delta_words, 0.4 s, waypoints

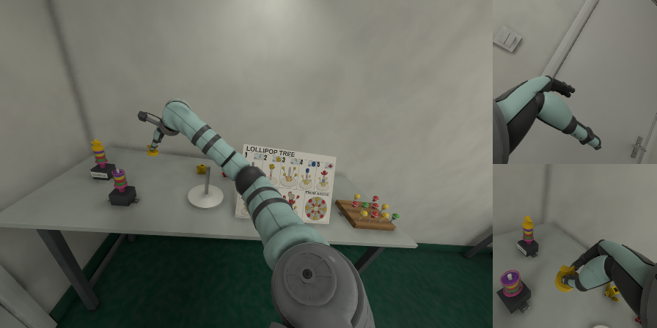R -289 293 550, -40 91 -13, -33 -1 94, 1, tips 15 28 105, 14 47 106, 5 38 53. L -390 218 -419, -47 0 88, 80 41 43, 81, tips 13 10 103, 18 -89 104, 3 -89 105. Base. Head -58 23. Camera 518, 9 48 87, 98 -18 0

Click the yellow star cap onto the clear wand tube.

R left 55 down 36 near 50 cw 12 close 1t501520492i503479491m500499501 L right 0 tipaway 0 B500501501 E501500
